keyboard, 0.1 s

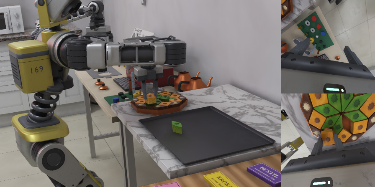R 8 456 1478, 0 100 0, 95 0 31, 36. L -217 307 1780, 0 100 0, -92 0 40, 110. Base. Camera 528, -2 29 96, 100 7 0

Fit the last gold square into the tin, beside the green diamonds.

R> f5 x2
